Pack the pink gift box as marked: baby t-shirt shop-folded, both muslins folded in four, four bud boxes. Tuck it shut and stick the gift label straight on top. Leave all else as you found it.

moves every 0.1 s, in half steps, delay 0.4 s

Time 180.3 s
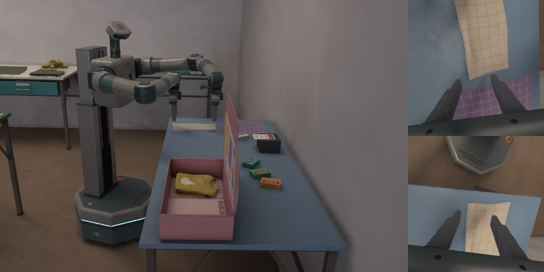C520 R462671789500597523501477597064e434610694 L524671790500597523500477597063e492596853

R498480516493498499500 L496480515
hold
R498494503497500500503 L498494503
hold
hold
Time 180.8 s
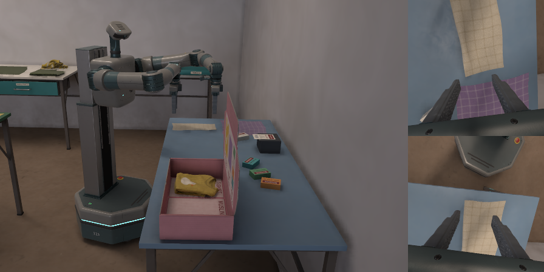C520 R462663794500599510501490599068e442599705 L524662795500599510500490599068e494591868

hold
hold
hold
hold
hold
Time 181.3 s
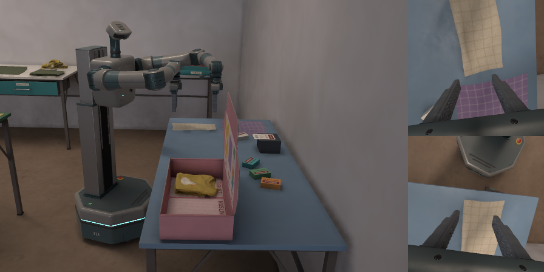C520 R462662795500600508501492600071e443597707 L524661796500600509500491600068e494590870

R498498499 L498498499
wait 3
R497498500
hold
hold
R500498497500502500500 L497498508497496500500
R501498493500508500500 L495498516496490502500
R505498484500516503500 L493498535496482502500
R506500476499524507500 L489498550496472505500
R510500470500532510500 L485498565494464505500
